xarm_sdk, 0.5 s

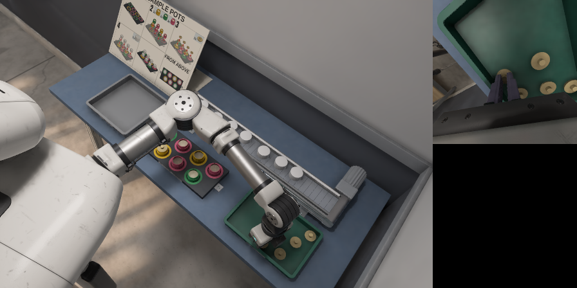R 432 -474 25, 0 1 -100, 83 -56 -1, 11. Base. Camera 39 -418 1004, 54 18 -82, 42 -91 8
arm.set_servo_cartesian([432.3, -474.3, 25.3, -179.6, -0.3, 56.3])
arm.set_gripper_position(81)
base.move(0.0, 0.0, 0.0)

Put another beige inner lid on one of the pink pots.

arm.set_servo_cartesian([452.1, -438.8, 79.3, -179.6, -0.3, 56.3])
arm.set_gripper_position(3)
